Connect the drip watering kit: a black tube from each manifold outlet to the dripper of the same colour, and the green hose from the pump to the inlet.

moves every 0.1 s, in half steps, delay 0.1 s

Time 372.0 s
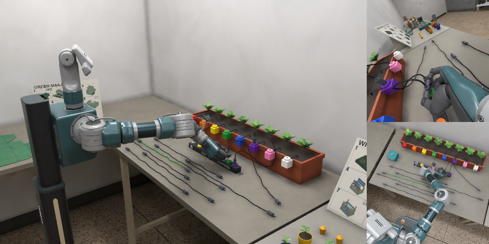C521 R547693640583553514507516401002t519534606i524557607m507545563r489543556l478542551e490633588

R502508496484500499500
R502508499492500499500
R502510496
R499510498
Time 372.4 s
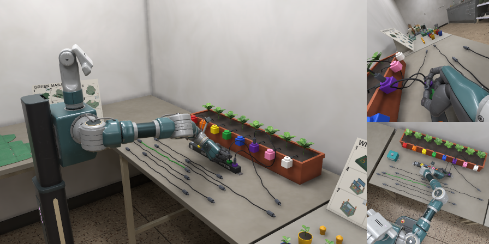C521 R548696640583554509507505400002t519534606i524557607m507545563r489543556l478542551e488635591

R497510500t503512494i498488491
R495512503t503513493i498487491
R496514505t503516491i500484489
Rt501518491
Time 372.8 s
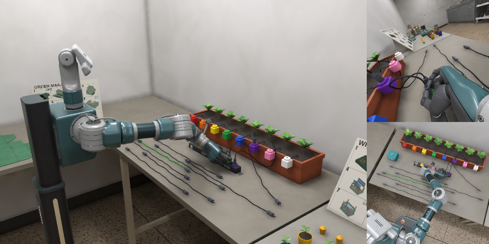C521 R548697639584554508506505400002t521534606i518558607m507545563r489543556l478542551e488636592

Rt500519490i505481487
Rt499520489i505478484
Rt499521487i506476481
hold
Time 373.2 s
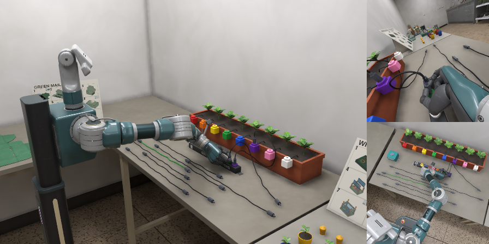C521 R548698639584554508506505400000t523537605i518559608m507545563r489543556l478542551e488636592

Ri506475481
R494506512
R493506515
R493506517
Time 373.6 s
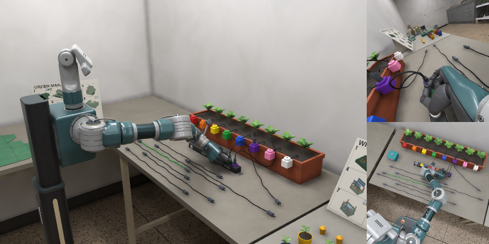C521 R548698639584554508506504400000t523537605i518559608m507545563r489543556l478542551e488636592

R494508519
R492508520
R493508517501498502500t499519488i506474479
hold
